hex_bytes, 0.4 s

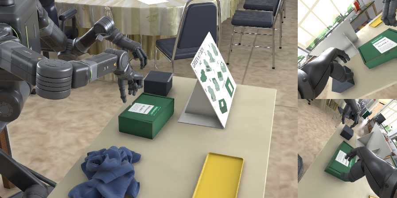R -79 705 1406, 2 100 4, 41 -4 91, 47, tips 15 16 124, 24 78 125, 7 78 125, -10 40 66, -22 39 60. L -56 695 1670, 25 97 -9, -91 26 32, 41, tips 15 -19 124, 24 -75 125, 6 -75 125, -10 -40 66, -22 -39 60. Base. Camera 869, 0 46 89, 100 0 0

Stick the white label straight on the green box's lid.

7E26B17C57F980180076A8008008008008008008008008008008008008008008008057FB7FE800800800911800800800800800800800800800800800800800800800800800800
